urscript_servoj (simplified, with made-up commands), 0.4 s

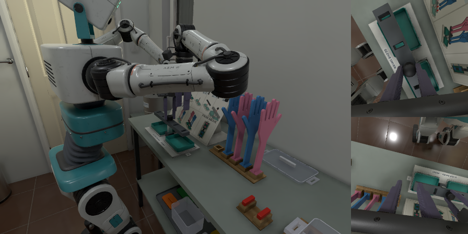R joints 101 62 -75 128 -69 106 -105, 321 -241 261, -1 0 -100, 7 100 0, 38. L joints 121 -8 -125 88 -52 58 139, 401 -61 130, 0 1 -100, 90 -44 0, 32. Torso joints 388. Base. Camera -140 -736 497, 60 70 -39, 76 -65 2
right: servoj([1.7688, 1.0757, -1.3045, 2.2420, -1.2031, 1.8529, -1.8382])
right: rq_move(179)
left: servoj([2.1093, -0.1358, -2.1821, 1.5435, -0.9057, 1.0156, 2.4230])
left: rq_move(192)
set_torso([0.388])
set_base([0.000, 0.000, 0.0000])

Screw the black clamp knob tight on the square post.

left: servoj([2.0032, -0.0642, -2.0646, 1.5456, -1.0677, 1.1149, 1.6442])
left: rq_move(255)
